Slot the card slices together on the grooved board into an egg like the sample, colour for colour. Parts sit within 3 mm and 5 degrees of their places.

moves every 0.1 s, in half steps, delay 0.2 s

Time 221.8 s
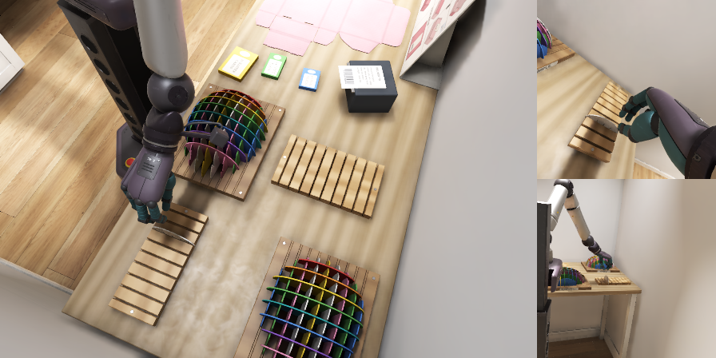C564 R452662307493598484463483409009t515535624i524559625m506559626r491540566l478539560e462545390

R498548501
R499528503
hold
hold
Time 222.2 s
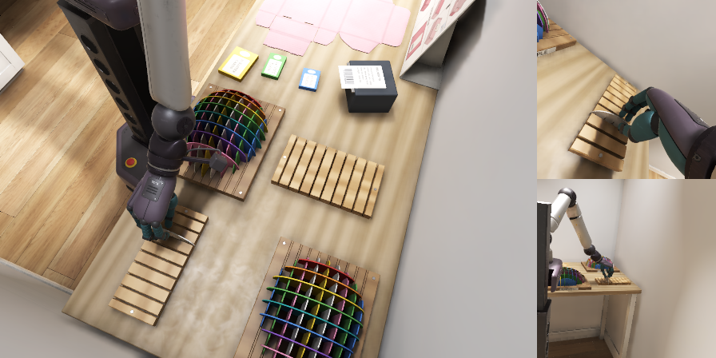C564 R451674305493598484463482409009t515535624i524559625m506559626r491540566l478539560e464552385

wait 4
R499498503
hold
hold
hold
R499500503
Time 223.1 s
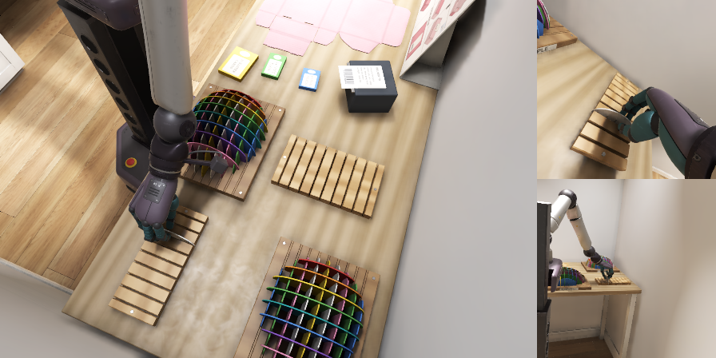C564 R451675305493598484463482409009t515535624i524559625m506559626r491540566l478539560e464553385

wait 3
Rt500505500i500496500m500495500
hold
Rt500505500i500496500m500494500
Rt500505500i500495500m500499499
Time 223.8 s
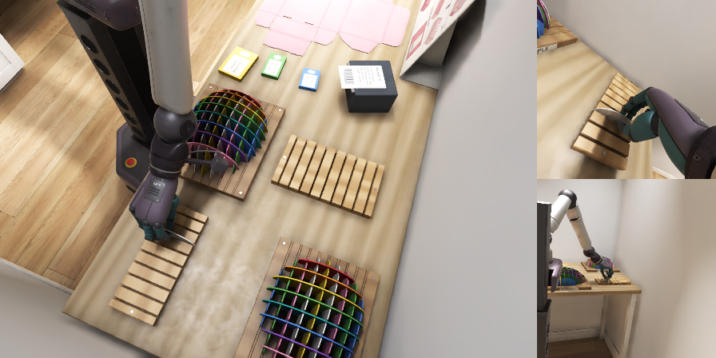C564 R451675305493598484463482409003t515538624i524556625m506556626r491540566l478539560e464553385

hold
Rt500502500i499500500m500497499
Rt500507497i499498498m500494498r500500499l501500499
Rt501513495i498494497m499491497r500500497l501500497
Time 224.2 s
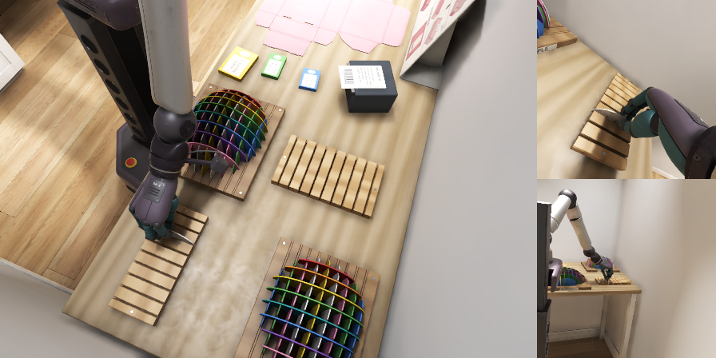C564 R451675305493598484463482409000t515540625i524554626m506555626r491540566l478539560e464553385

Rt502516493i498492496m499491495
Rr499500497
Ri498493497m500491495r499500497l501500497
R499478503i499493498m500491496
R499446503r500500497
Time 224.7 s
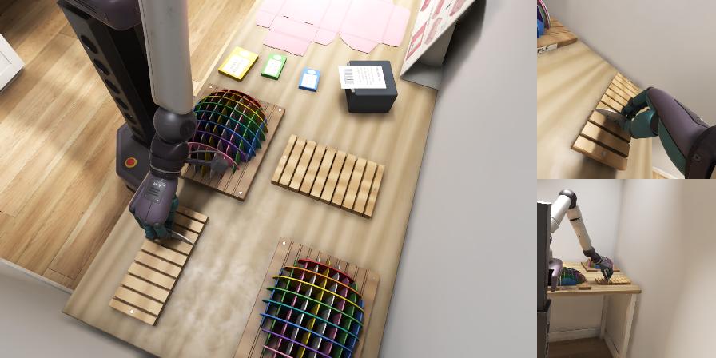C564 R451675305493598484463482409000t515542624i523554625m506554625r490540563l479539557e464553385

R503410510500500500500r500501497l500500498
R506384524502500499500
R516386550t501515494r500501497l500500498
R528406585504498498500
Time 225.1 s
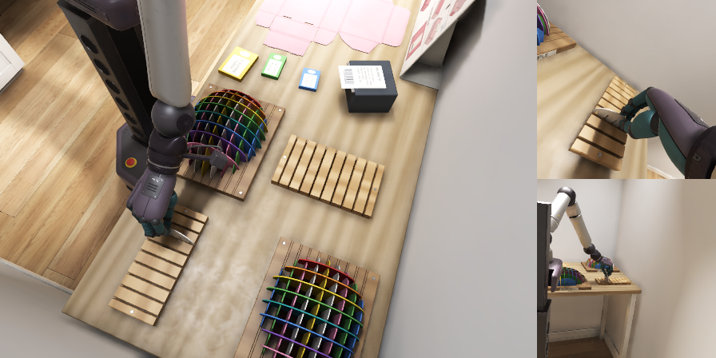C564 R452666306493598484463482409000t516541624i524554625m507553625r490541559l479539554e462544391

R539442613504498500500
R546470630506498499500r500501498l500501499
R547492636e506460574
R548506638e514472568
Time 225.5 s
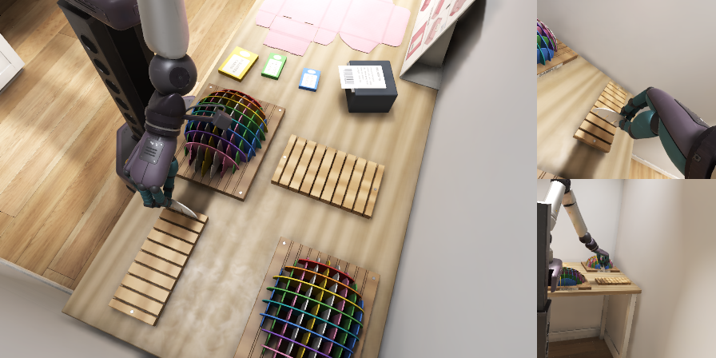C564 R456651319494599485464484408000t516541624i524554625m507553625r490541557l479539552e458531404

R540520624504500498500e523488554
R531534599r499501500l500501499
R519536565
R509526534
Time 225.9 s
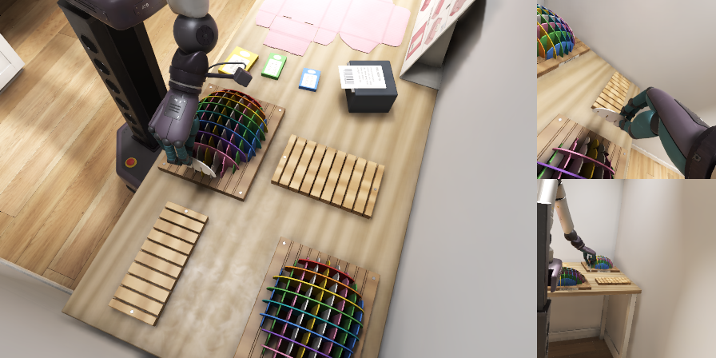C564 R464653341495599487464486408000t516541624i524554625m507553625r490542556l478540552e461528414

R503512514
hold
hold
hold
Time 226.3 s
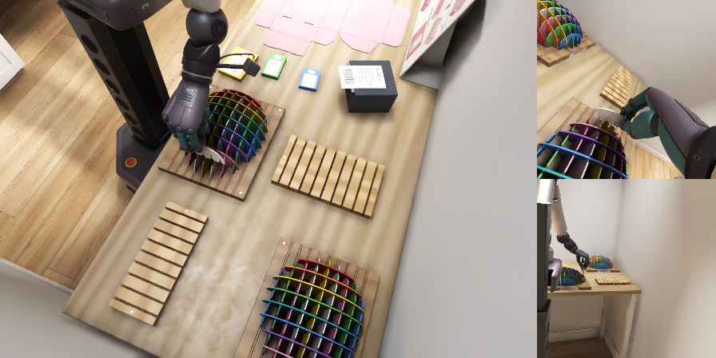C564 R466657347496599488464487408000t516541624i524554625m507553625r489543556l478541551e464529414

hold
hold
R497500499
R496500497
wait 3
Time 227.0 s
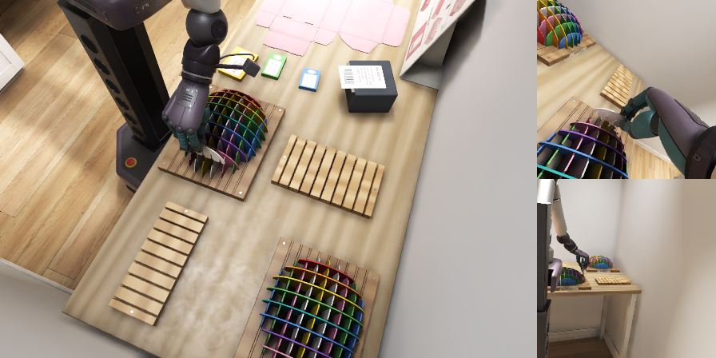C564 R466657347496599488464487408000t516541624i524554625m507553625r489543556l478541551e464529414

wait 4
R498506501502496499500
R497514499504494498500
R497522499
R497528499
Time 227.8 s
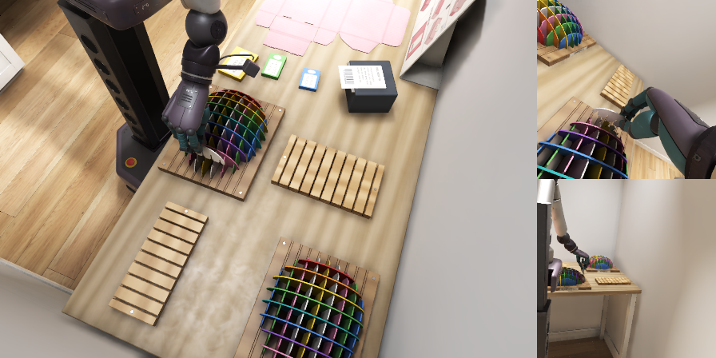C564 R466658347496599488466488407000t516541624i524554625m507553625r489543556l478541551e464529414

R499534498502500499500
R498538501
R498528501
hold
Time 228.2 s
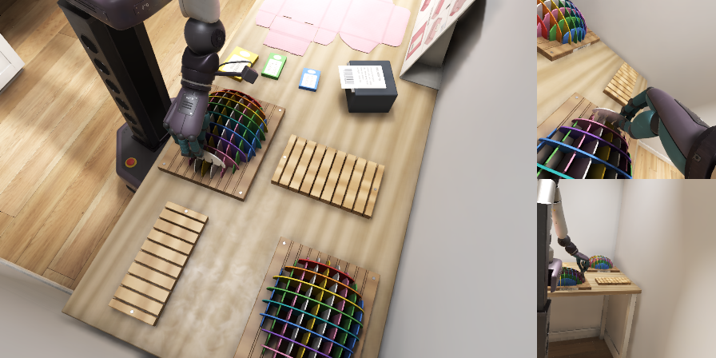C564 R466663347496599490466489407000t516541624i524554625m507553625r489543556l478541551e467533411

hold
hold
hold
Rt501512496i499495498m499494497
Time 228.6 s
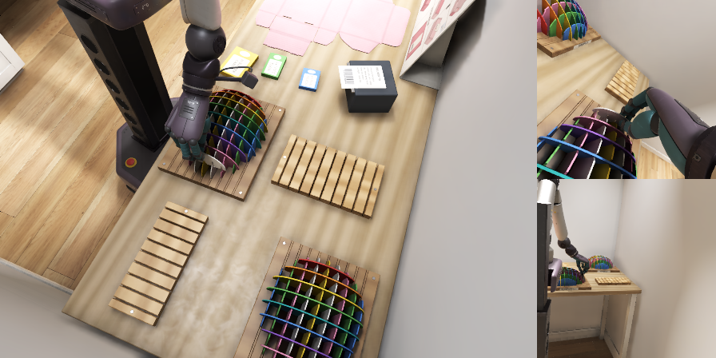C564 R466665347497599490466489407000t516541624i524554625m507553625r489543556l478541551e468534410

Rt500504499i500498499m499498499
Rt500499500i500501500m500501500
R500498500t500497500i500503500m500503500
Rt500497500i500503500m501503500
hold
Ri500501500m500502500r500499502l500499501
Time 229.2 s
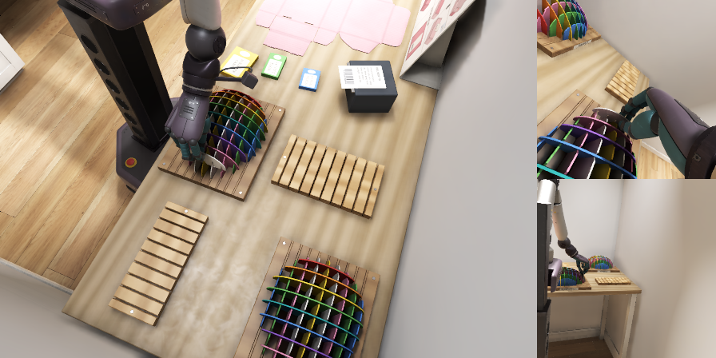C564 R466665347497599490466489407002t516539624i524556625m507555626r489543556l478541551e468534410

Rt500499500l500499503
Rm499501500r500498506l501498504
R498496501r500499504l501499505
R498492501t500499500l501499503
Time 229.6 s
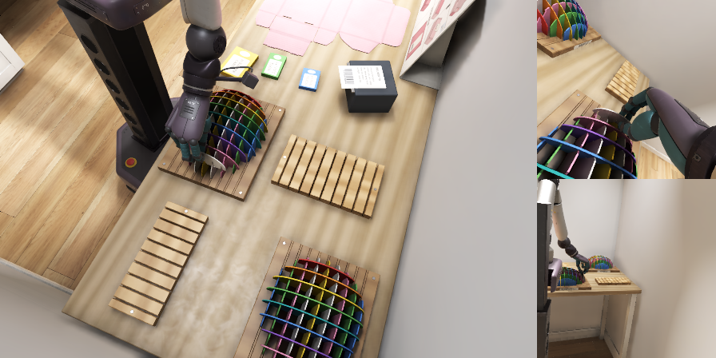C564 R466665347497599490466489406005t515537624i524557625m507558626r490541559l478540553e468534410

R496482502498500501500r500500502
R496474502495502503500r500500502l500500502
R496470505491504505500
R494472506489506504500r500500502
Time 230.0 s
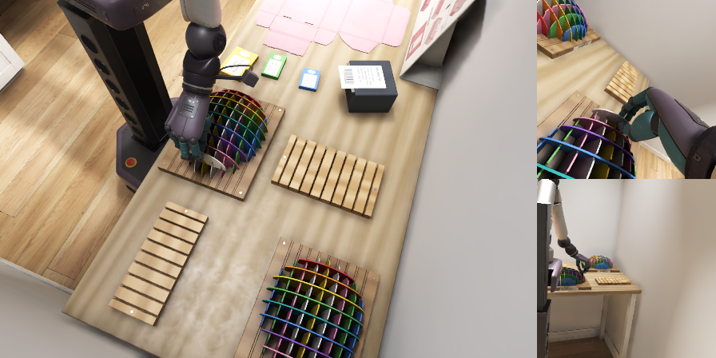C564 R466663347496599489466488407006t515536624i524557625m507558626r490541563l478539557e467533411

R494480506r500500502l501500502
R496490502495504503500
R498496501r500500502
Rt500505500i500496500m500494500
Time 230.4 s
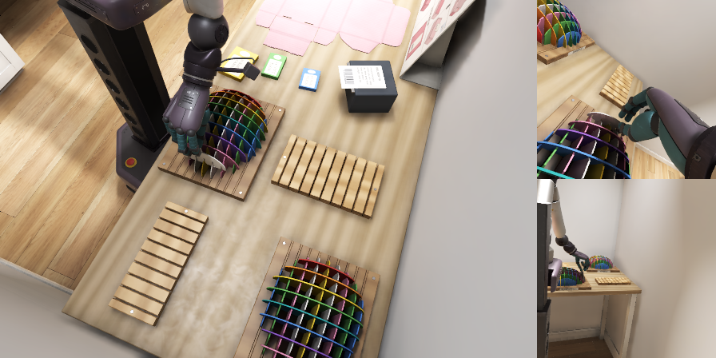C564 R465659347494599484464483408006t515536624i524557625m507558626r490541565l479539559e467531414

R498500501500500500500
Rt500505500i500495500m499494500
Rt500502499i499499500m499498499
R497500499t500506498i499497499m499496498r500500499l500500499
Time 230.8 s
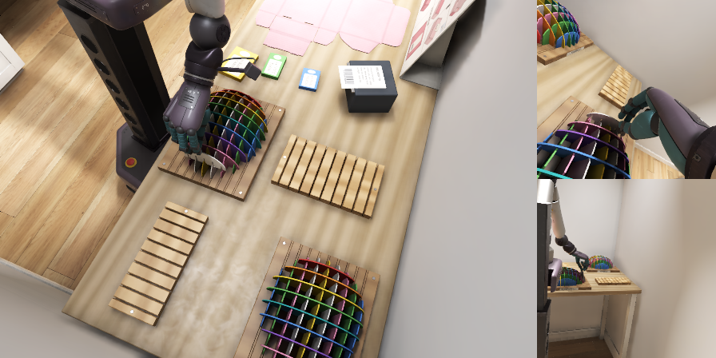C564 R466659347493598484464483409000t515540625i524553625m507552626r490541566l479539559e467532414

Rt501510496i499495498m500494497r500500497l500500497
R497502499t501511496i499495498l501500497
R498510501t500503500i500499500m500498500r500500497l501501497
R498522501t500502500r500500497l501501498
R498530501l500501498
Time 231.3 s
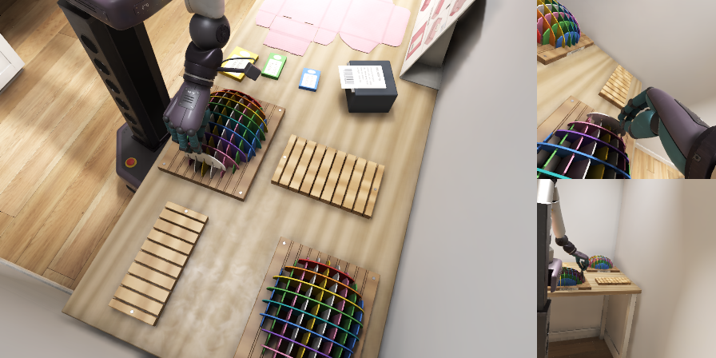C564 R465659347493598484464483408000t516543623i524552625m507550625r490541563l479539557e467532414

R498534501t500503499i499498500m500498499r500501498
R498534501t500507498i499497499m500496498
R498534501
R498528501
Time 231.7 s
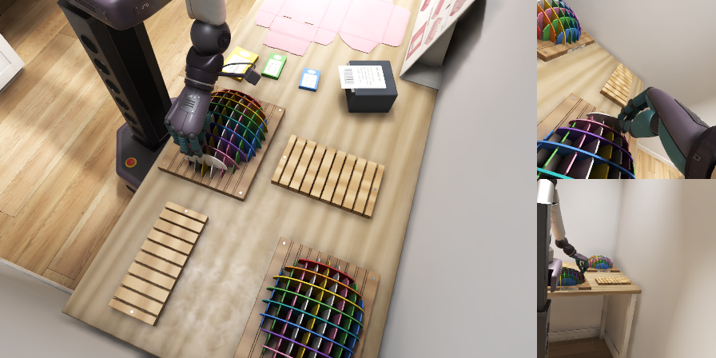C564 R465664347493598484464482409000t515542624i524552626m506551626r490541561l479540555e471536412

Rr500500499
Rt500506498
hold
hold
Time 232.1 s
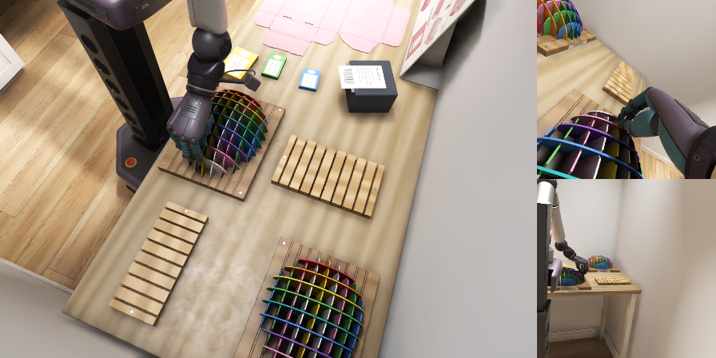C564 R465667347493598484464482409000t516543624i524553626m507550626r490541560l479540555e473538410

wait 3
R492472502t500505498m499497498
R489440504t500500499i499500499m500501499r500500502l500500502
R483406507t499484501i502514501m500510499
R480390509t500483500i501517501m500522500
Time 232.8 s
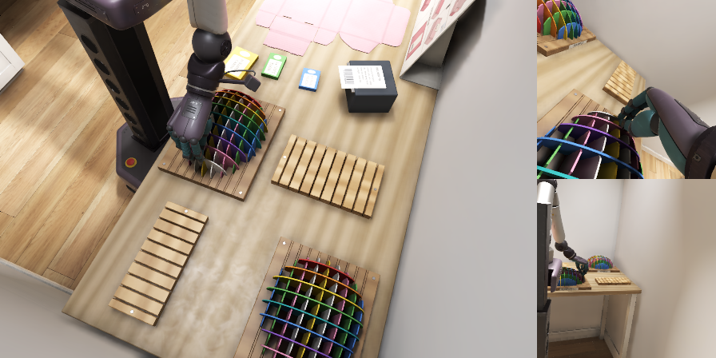C564 R465666347493598484464483408000t516543624i524552625m506550625r490541560l479540555e470535412

R478382510t499480501i500514500r500500502l500500502
R478382510t500488500i499510500r500500502
R480390509i499505499r500500502l500500502
R481406508r500500502
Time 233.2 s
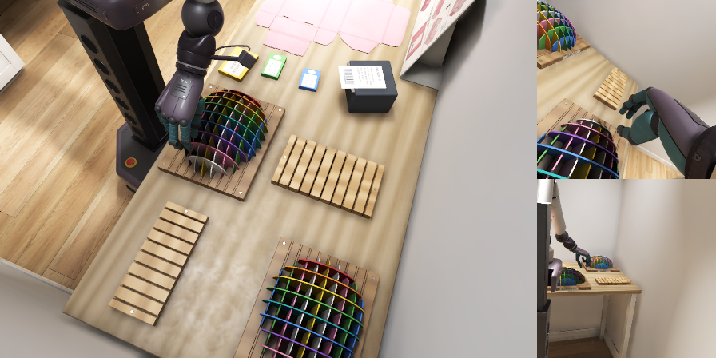C564 R462648348493598484464482409029t515525625i524568626m506570625r490541563l478540557e455522421

R489436504
Ri500501500l501499501
R496488502r500499501
hold
